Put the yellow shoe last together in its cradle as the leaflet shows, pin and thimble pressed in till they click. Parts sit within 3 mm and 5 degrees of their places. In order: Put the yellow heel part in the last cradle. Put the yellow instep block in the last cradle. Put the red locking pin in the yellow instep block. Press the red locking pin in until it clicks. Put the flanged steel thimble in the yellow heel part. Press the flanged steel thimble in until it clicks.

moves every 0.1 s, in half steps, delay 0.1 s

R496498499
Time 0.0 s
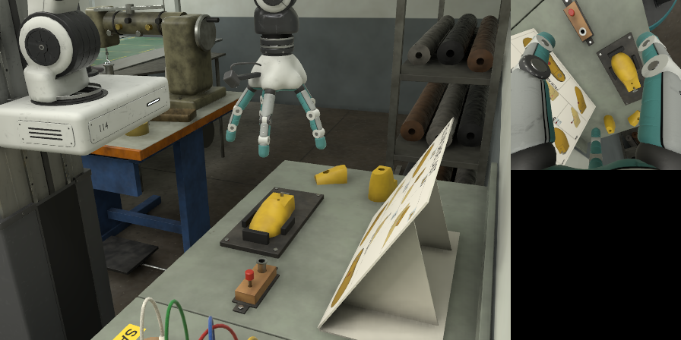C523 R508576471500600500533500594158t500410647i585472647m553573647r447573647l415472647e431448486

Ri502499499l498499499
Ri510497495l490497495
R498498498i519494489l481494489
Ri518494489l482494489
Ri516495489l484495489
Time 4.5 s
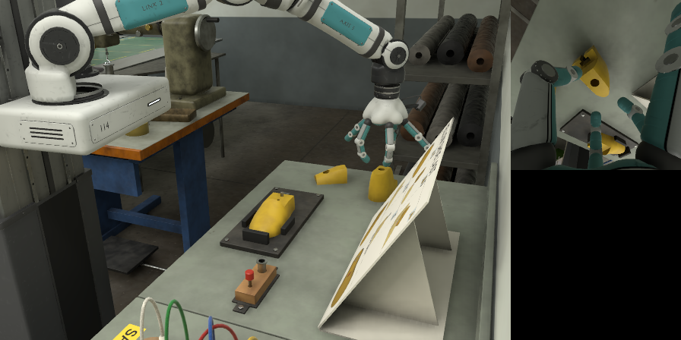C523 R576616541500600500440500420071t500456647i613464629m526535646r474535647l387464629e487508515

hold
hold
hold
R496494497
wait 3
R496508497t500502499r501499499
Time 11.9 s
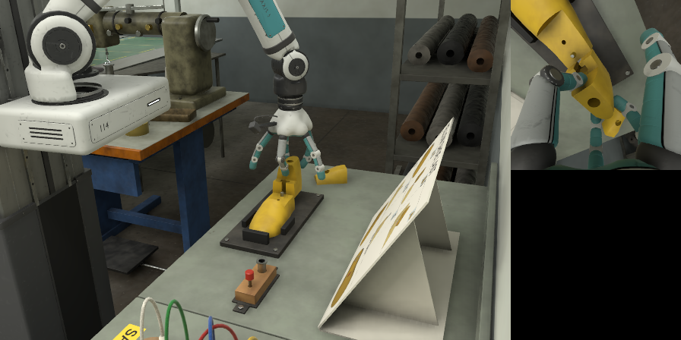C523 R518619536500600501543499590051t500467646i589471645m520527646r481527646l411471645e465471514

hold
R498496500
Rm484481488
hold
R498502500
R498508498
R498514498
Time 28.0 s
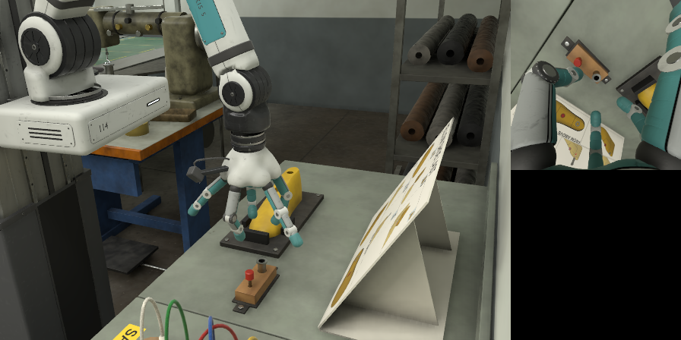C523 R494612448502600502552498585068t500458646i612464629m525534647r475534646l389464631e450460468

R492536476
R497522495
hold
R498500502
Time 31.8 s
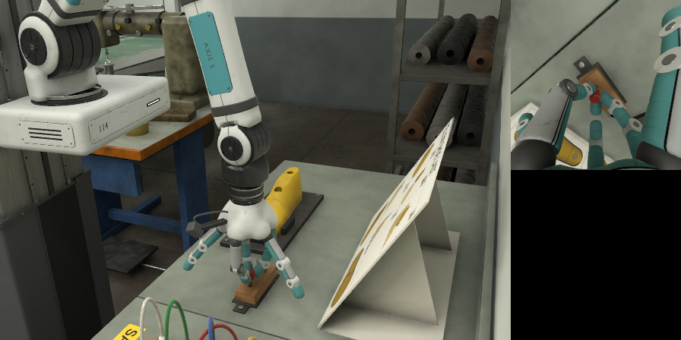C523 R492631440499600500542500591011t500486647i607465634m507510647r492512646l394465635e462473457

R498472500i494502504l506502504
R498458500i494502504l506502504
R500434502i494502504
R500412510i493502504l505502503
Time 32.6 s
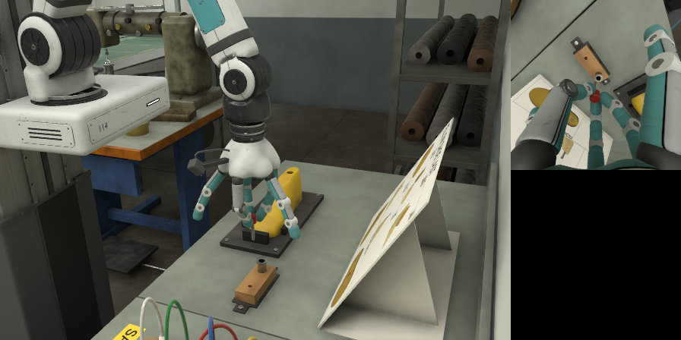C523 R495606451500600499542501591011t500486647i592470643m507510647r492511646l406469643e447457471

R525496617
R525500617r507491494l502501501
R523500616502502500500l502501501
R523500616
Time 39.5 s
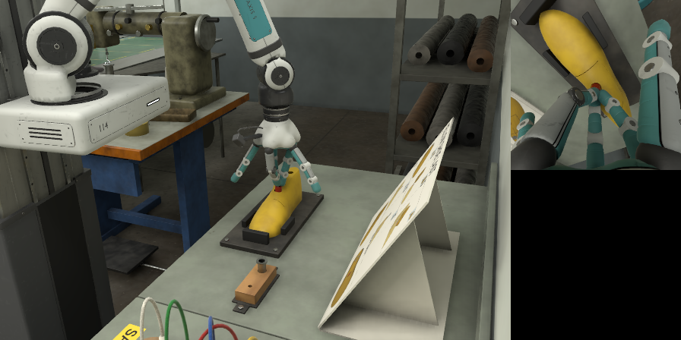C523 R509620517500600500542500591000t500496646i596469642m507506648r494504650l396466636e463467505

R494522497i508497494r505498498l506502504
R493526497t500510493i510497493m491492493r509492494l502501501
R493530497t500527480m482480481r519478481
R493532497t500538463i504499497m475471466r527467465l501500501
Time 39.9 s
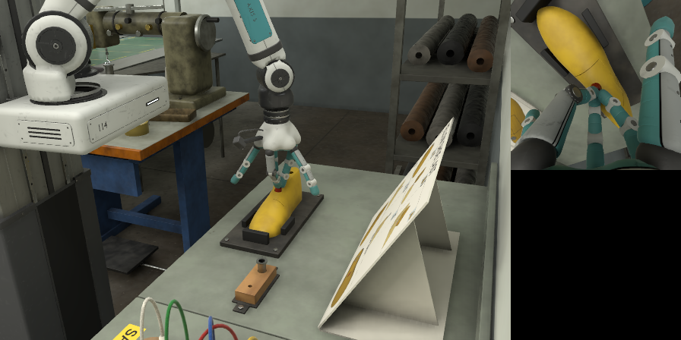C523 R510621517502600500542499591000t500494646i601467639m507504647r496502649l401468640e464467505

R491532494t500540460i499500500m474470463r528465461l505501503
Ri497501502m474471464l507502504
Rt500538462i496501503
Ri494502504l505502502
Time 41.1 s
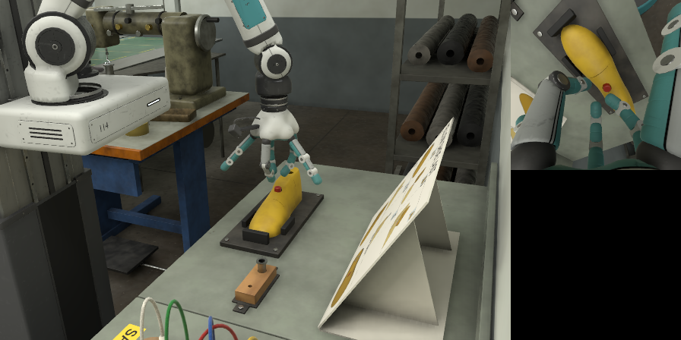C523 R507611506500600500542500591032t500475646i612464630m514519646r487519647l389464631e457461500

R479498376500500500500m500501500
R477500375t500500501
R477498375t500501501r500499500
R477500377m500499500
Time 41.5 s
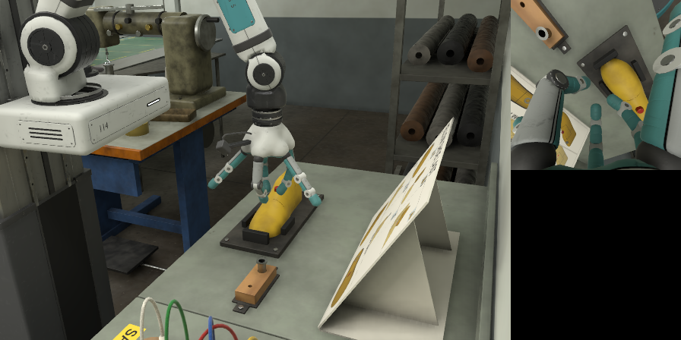C523 R502611479500600501542499591036t500474646i613464629m515521647r485521647l387463629e454459486

R478506382t500501500
R482528401
R486548426
R492550458
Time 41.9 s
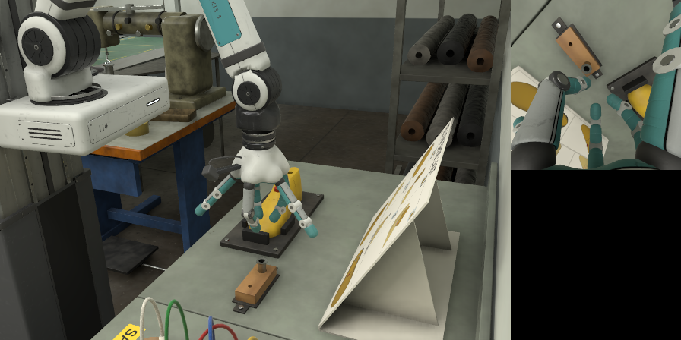C523 R498617454500600501542499591034t500475647i613464629m515520647r485520647l387463629e456463470

R495540483
R497520495
R498506500
hold
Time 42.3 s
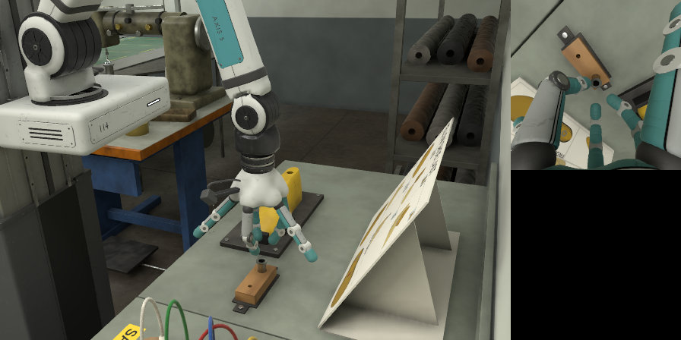C523 R498622452500600501542499591034t500475647i613464629m515520647r485520647l387463629e460466467

hold
R498512500
R498528502
R500540502
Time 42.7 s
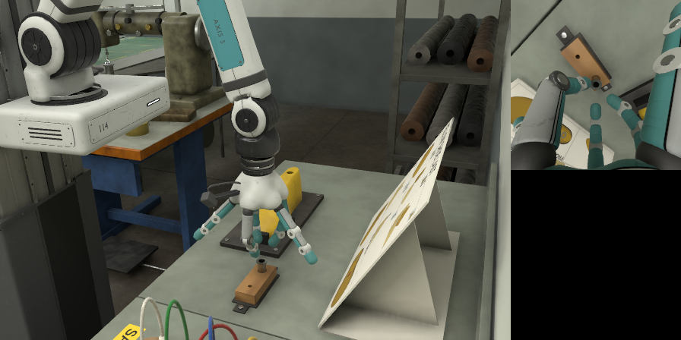C523 R498625452500600500542500591034t500475647i613464629m515520647r485520647l387463629e461467467

R500546500
R498536500
R498520500
R496506499
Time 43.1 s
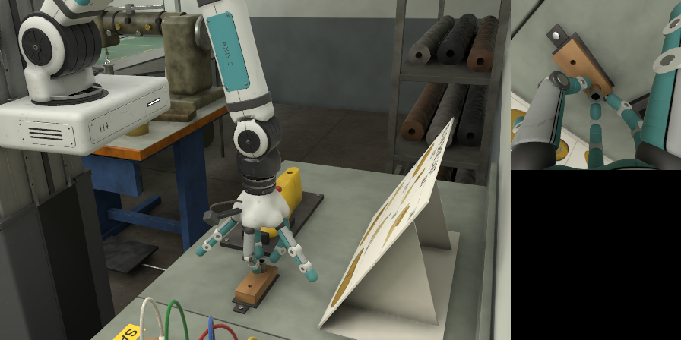C523 R498633452500600500542500591034t500475647i613464629m515520647r485520647l387463629e467474465

hold
hold
R498500500
Rt500502500m499499500r502498500
Rt500505500m497496500r503496500
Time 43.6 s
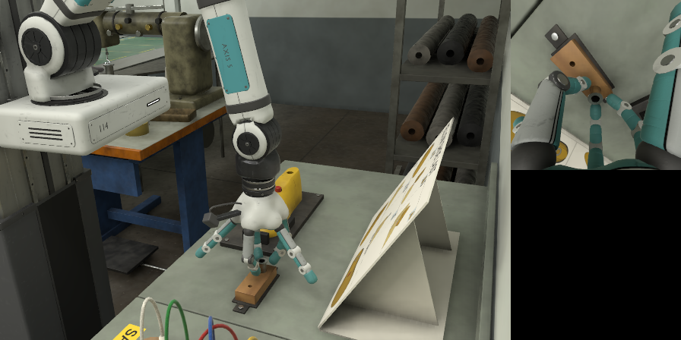C523 R498634452500600500542500591034t500475647i613464629m515520647r485520647l387463629e467475465

Rt500505500r504496500
Rt500505500m497496500r504495500
Rt500505500m497496500r504495500
Rt500505500m497496500r503495500
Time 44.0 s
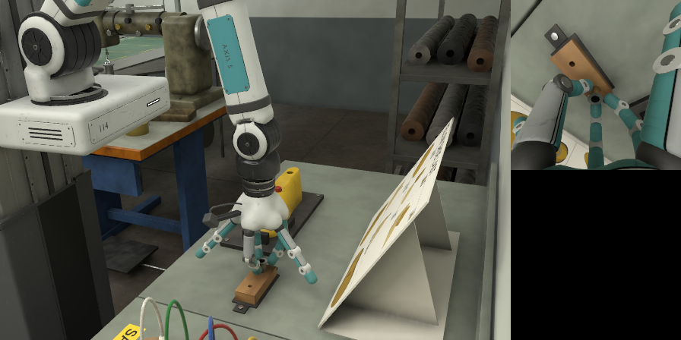C523 R498634452500600500542500591023t500481647i613464629m512516647r489515647l387463629e467475465

Rt500505500m497496500r504495500
Rt500505500m496496500r504495500
Rt500501500m496496500r501499499
Rt500502499m499499499r502497498
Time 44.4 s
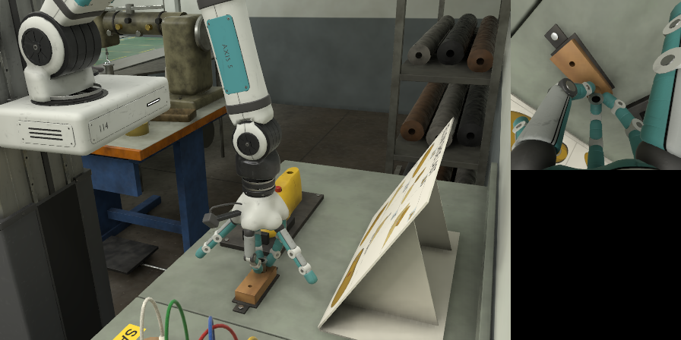C523 R498634452500600500542500591014t500485647i613464629m509512647r492512648l387463629e467475465

Rt500507496i499500501m497496497r504494496l501500501
Rt500512493i496501503m495493494r507490494l504501504
Rt500511494i494502506m495493495l507502506
R498492500i494502505r506491495l507502506
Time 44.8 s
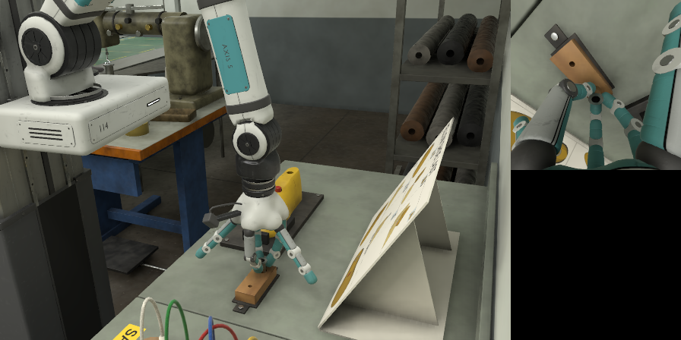C523 R498634452500600500542500591011t500486647i610464632m508511646r492511647l389464631e467475465

R498482500i494502505l506502505
R498472500i494502505l506502505
R498460500i494502505m495494496l506502505
R498438500i494502504l505502504
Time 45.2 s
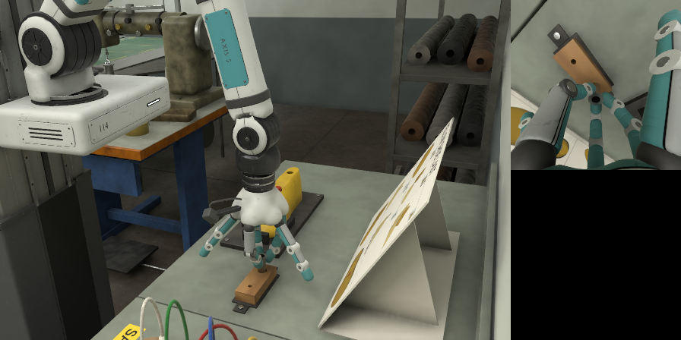C523 R498631452500600500542500591011t500486647i604466636m509511646r492511647l396466637e465472465

R500414502
R501400516
R507402536i496501502r506491494
R516430568t500511494i495501503m494493495r507490493
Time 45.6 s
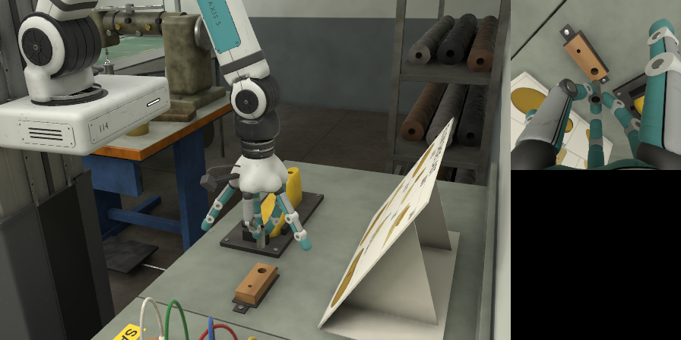C523 R498613454500600500542500591011t500486647i598468641m508511646r492511647l400468640e453461471

R522460598t500513493m493492495r508489493
R524484610i496501502m493491494r508489492
R525496615
R525500615
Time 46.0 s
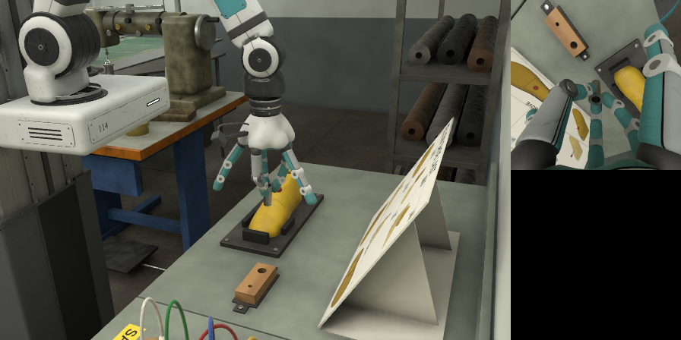C523 R504603476500600500542500591011t500487647i593470644m508511646r493511647l401468640e448455486

R525500615i498501501
R525500615502500500500
R523500614
R525500613
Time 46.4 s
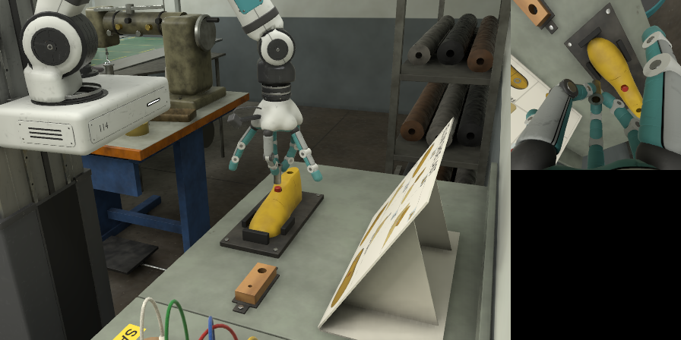C523 R509603499499600499542501591011t500487647i591470644m509511646r493511647l401468640e451457494

R525500613
R526502611
R521504602
R515514570
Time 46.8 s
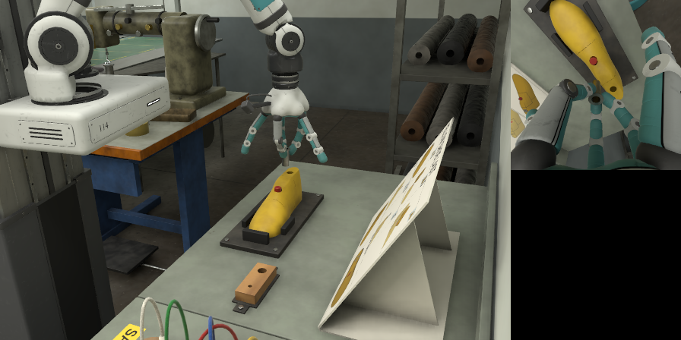C523 R515603524499600499542501591011t500487647i591471645m509511646r493511647l401468640e454460505

R505522536
R502516513t500511494i498500500m493493495r506490494
Rt500509495m494495496r505491495
hold
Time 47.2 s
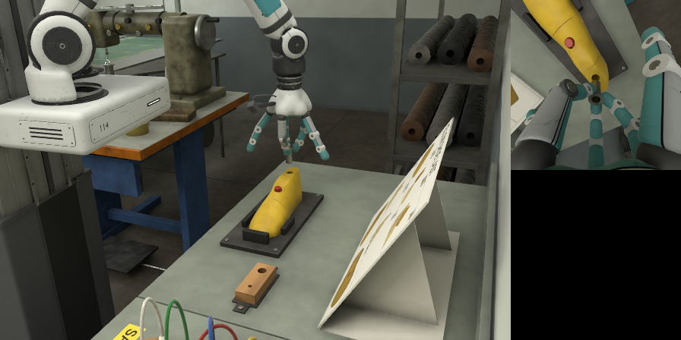C523 R517607535499600500542500591011t500487647i590471645m509511646r493511647l401468640e458464511

R496498497
Rm495494496
R496506497500500498500
R496514497503500494500
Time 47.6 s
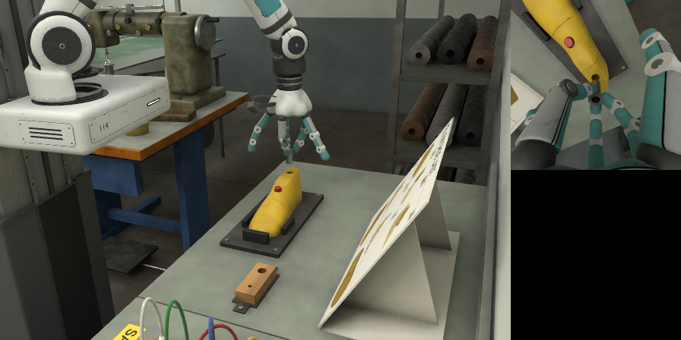C523 R517607535500600500542500591011t500486647i589471645m508511646r492511647l401468640e458464511

R496522497503500493500
R496526497503500493500
R494522497
R496514497
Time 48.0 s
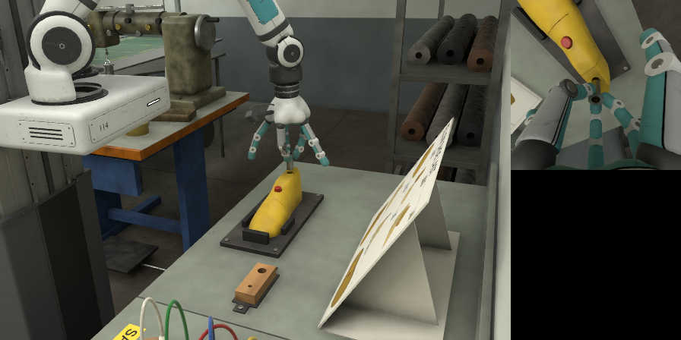C523 R517612534504600502542496591011t500486647i589471645m508511646r492511647l401468640e460466511

R498508498
R498506500
hold
hold
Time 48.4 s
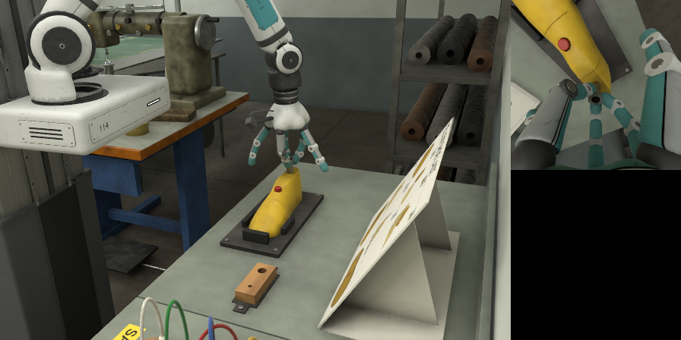C523 R517614534504600503542496591011t500486647i589471645m508511646r492511647l401468640e461467512

hold
R498502498
R498508498
R498514498
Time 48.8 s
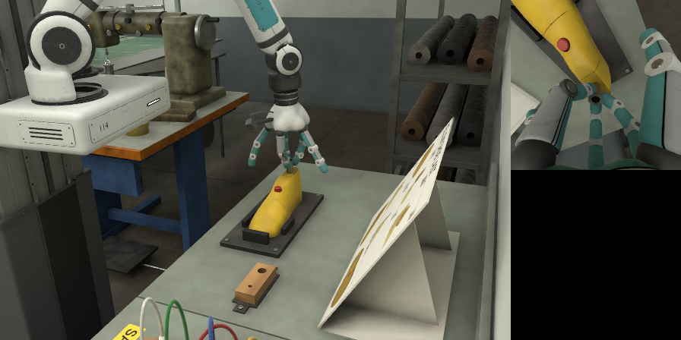C523 R517616534504600503542496591011t500487647i589471645m508511646r492511647l401468640e462468512

R496514499
R496510499
R496506499
hold
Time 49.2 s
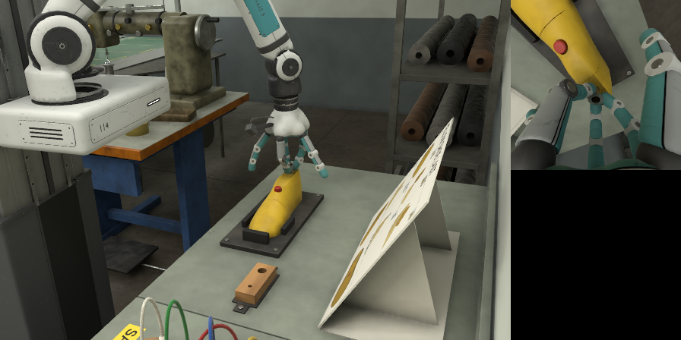C523 R517618534504600503542496591011t500487647i589471645m508511646r492511647l401468640e463469513

hold
R498498498
hold
Rt500507496m496496497r505493496
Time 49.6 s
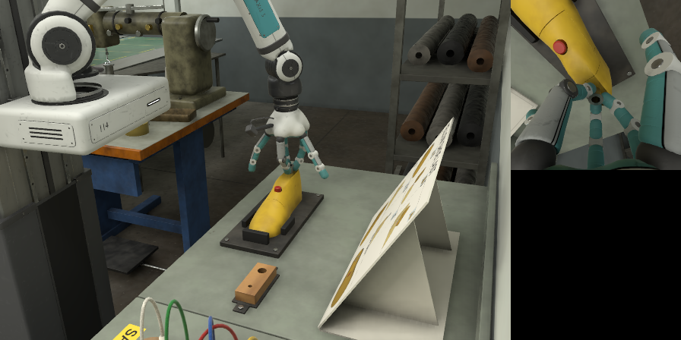C523 R517619534504600503542496591011t500487647i589471645m508511646r492511647l401468640e463469513

Rt500502499m499498499r502498499
Rt500499500m500501500r499500500
Rr499500500
Rt500499500m500501500r499501500
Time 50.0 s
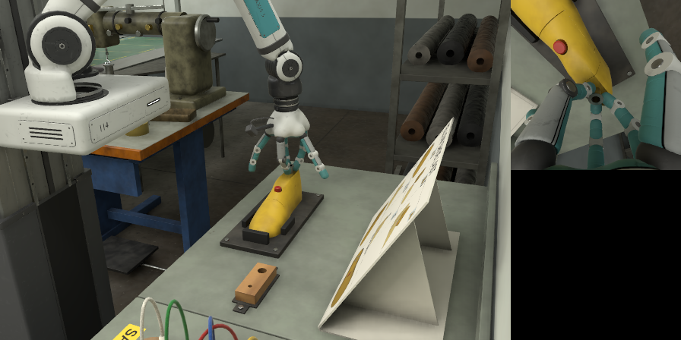C523 R517619534504600503542496591014t500485647i589471645m509512647r491512648l401468640e464470513

Rr500501499
Rt500497499i502500499m502502499r498503499l499500499
Rt500494500i509497496m504505500r496506499l495498496
Rt500494500i516495491m504505500l491497493
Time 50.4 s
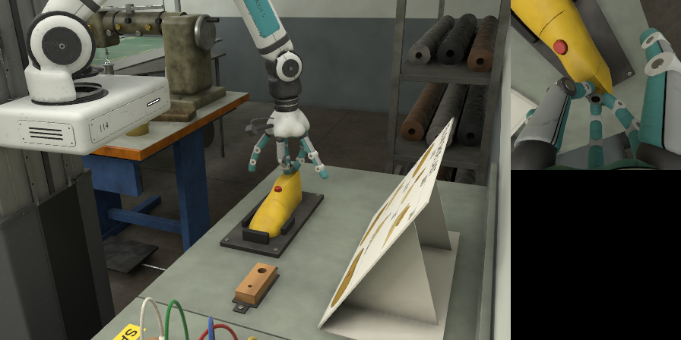C523 R517619534504600503542496591020t500482646i591470644m510514646r490514647l401468641e464470513

Rr498503499l492497493
Rt500499500i513496491r499501500l494498495
Ri510497492l492497493
R498496500i508498494l491497492
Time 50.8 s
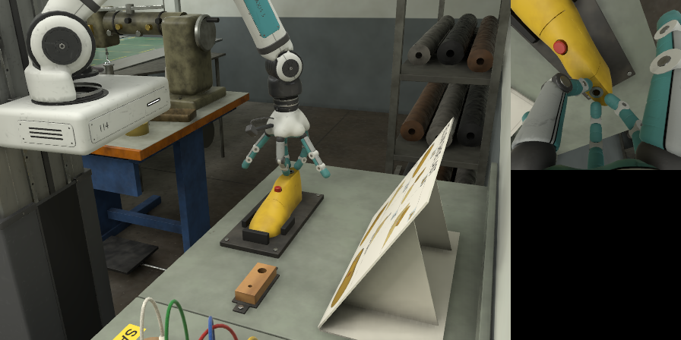C523 R517619534504600503542496591028t500478647i606465635m513518647r487517647l396466637e464470513

R498488500i505499496
R496478499l496499496
R496472497497500504500l497499497
R498474498494500509500l496499497
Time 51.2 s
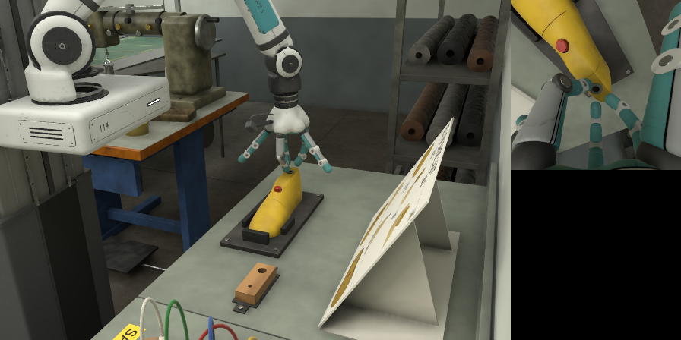C523 R517616534504600502542496591028t500478647i612464630m513518647r487518647l390464632e462468512

R500484500497500507500l497499498
Rl497499497
Rl499500499
hold
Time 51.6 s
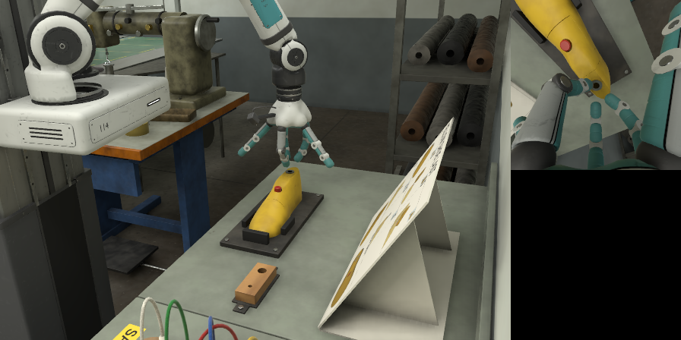C523 R517613534500600500542500591028t500478647i613464630m513518647r487518647l388464630e461467512

Rt500502500m499498500r501498500
Rt500506500m497496500r503496500
Rm497496500r503496500l498499498
Rt500506500m497496500r504495500
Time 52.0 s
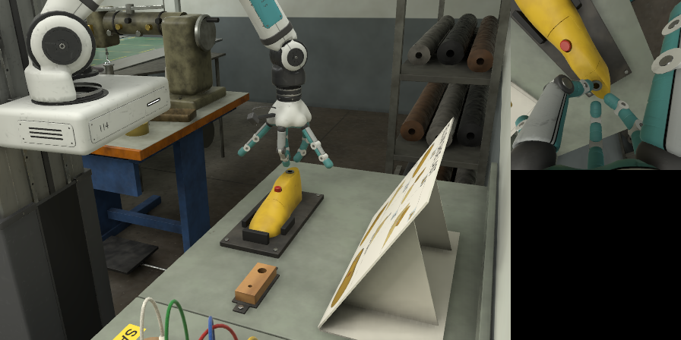C523 R517613534500600500542500591022t500482647i613464630m512516647r488516647l389464631e461467512

Rt500506500m497496500r504495500
Rt500506500m497496500r504495500
Rt500506500m496495500r504495500
Rt500506499m496495499r504495499
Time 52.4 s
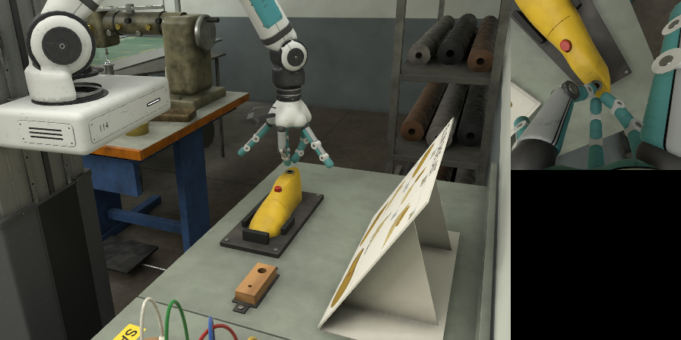C523 R517613534500600500542500591010t500489647i613464630m509512647r493510647l388464630e461467512

Rt500506500m496495500r504494501
Rm496494500r505494501
Rt500503500m495494502
R498502498t500507496m494494496r507492496
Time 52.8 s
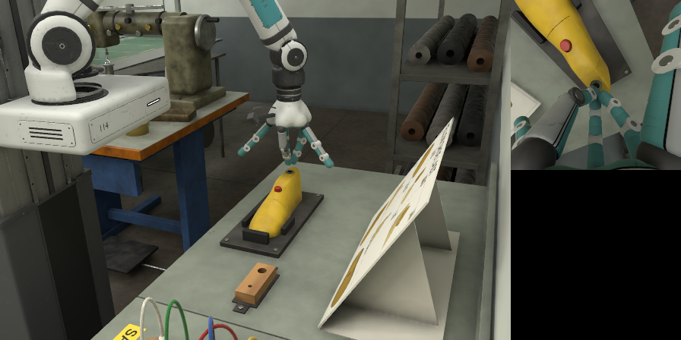C523 R517613534500600500542500591001t500494648i613464630m507507649r494506650l388464630e461467512

R498508498t500510494i495501504m492492492r509490494l505501504
R498514500t500504497i493502506m496497494r506495497l507502506
R496516499t500504498i495501504r506495497l505501504
R496516499t500504498i496501503m495497497l500501500
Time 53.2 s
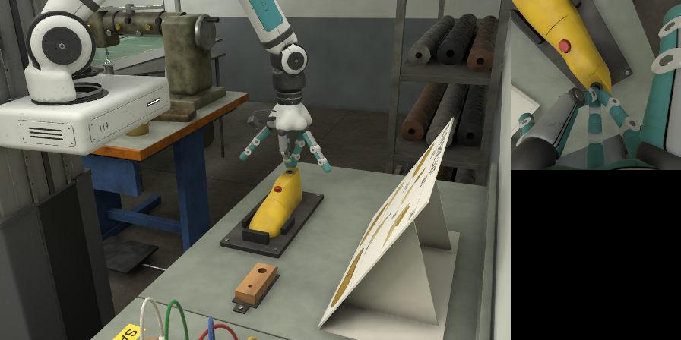C523 R517616534500600500542500591000t500495647i607465634m507506648r494505651l396466636e463469513

R496516499i497501502l498499498
R498514500i497501502
R496518497t500504497i498501502m495497497r505496497l496499497
R494524497i499500501
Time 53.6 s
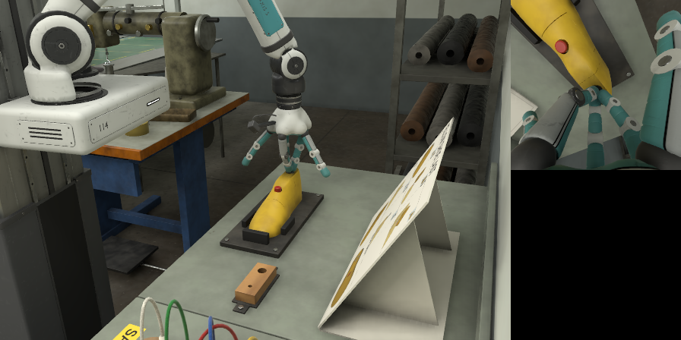C523 R517618534501600500542499591000t500494648i604466636m507505648r495504650l397466638e464470513

R494528497r504498498
R493532497
R491534494t500506497
Rt500506496m495499498
Rt500522485m486487488r513487489
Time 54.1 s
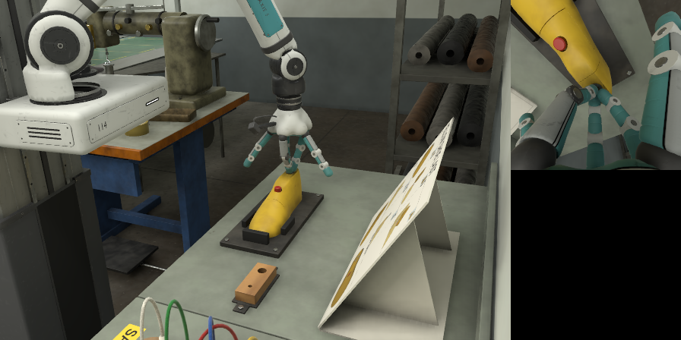C523 R518618535502600501542498591000t500491648i603466637m508504647r497501649l393465634e465471514

Rt500536468i499501501m478477474r522474474l501500501
Rt500543457i497501502m474471464r527467463l504501503
R489530494t500540460i496502503m476473466r525469466
R489516494t500527475i500500499m485485481r517480479l501500501
R489498494t500501493i507498494m504512499r500502495l495498495
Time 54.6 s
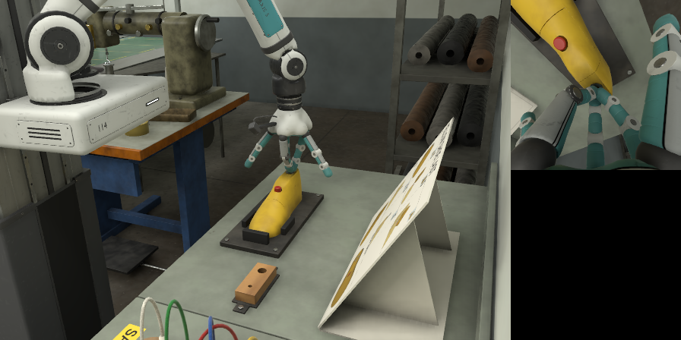C523 R518618535502600501542498591000t500493646i601467639m508499644r498501649l396466637e465471513

R489468494t500469501i511496491m517533504r483526499l493498494
R494436497t500464502m516529503r479530499l493498494
R496420497t500467504i506498495m514527503r482526500l494498495
R496420499i503499497r487517499l497499497
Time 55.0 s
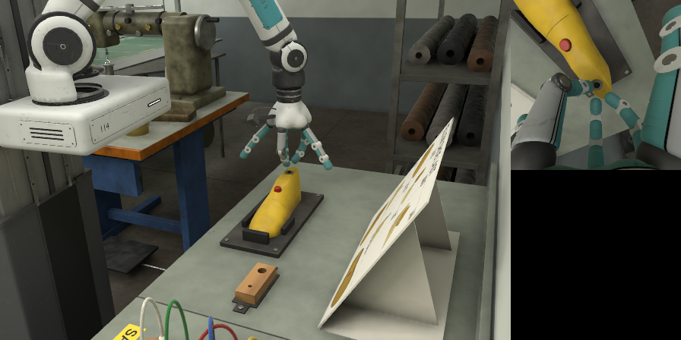C523 R517609534500600500542500591047t500466646i610464631m521525647r484523647l389464631e458464511

R498422500t500495500
R498426500
R498440498
R498456498
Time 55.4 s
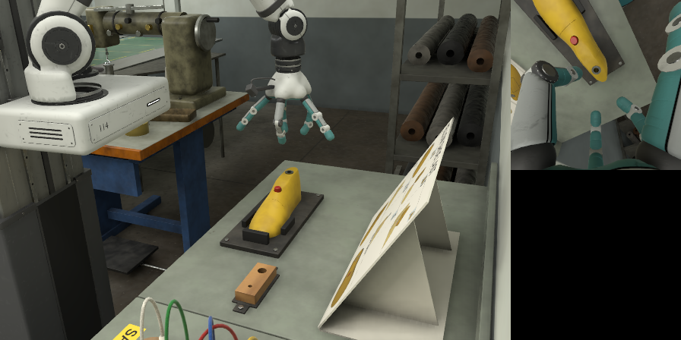C523 R517595534500600500542500591069t500457647i612463629m525534646r475534646l388464629e450459508

R498478500
R498494500
hold
hold
